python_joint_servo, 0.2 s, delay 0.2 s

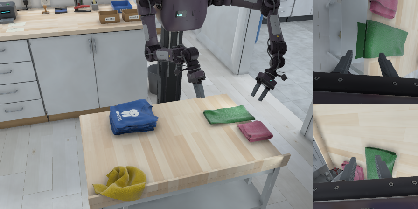R joints 15 -3 -14 98 -10 -82 -68, 598 -76 941, 50 14 -86, -87 -1 -50, 40. L joints 84 56 -116 77 -25 27 -54, 588 264 875, 28 -57 -77, -2 -81 59, 56. Torso joints 779. Base. Camera 1703 -623 1713, -79 23 -56, 27 96 2
right.servo_j([0.267, -0.058, -0.240, 1.713, -0.174, -1.438, -1.188])
right.gripper.move(0.040)
left.servo_j([1.457, 0.970, -2.030, 1.341, -0.440, 0.475, -0.939])
left.gripper.move(0.056)
torso.move(0.779)
base.move(0.000, 0.000, 0.000)

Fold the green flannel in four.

right.servo_j([0.304, -0.086, -0.232, 1.757, -0.131, -1.527, -1.239])
left.servo_j([1.463, 0.978, -2.024, 1.353, -0.452, 0.470, -0.940])
torso.move(0.746)
